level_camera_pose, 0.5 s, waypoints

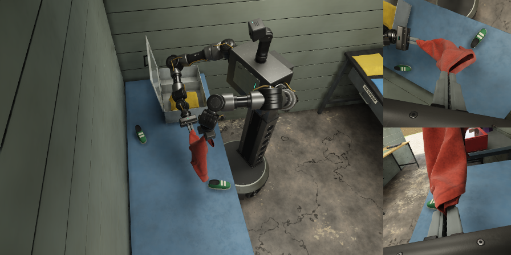R 13 1491 1069, 33 32 -89, -94 0 -34, 3. L 75 1188 856, -1 95 30, 31 29 -90, 2. Base. Camera 1772, 0 80 60, 100 0 0
R503873517533532411406500466003 L519797464499595530531529410002 B500500500

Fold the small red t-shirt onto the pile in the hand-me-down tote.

R500860523529557423406500465006 L521805460496596527555525420000
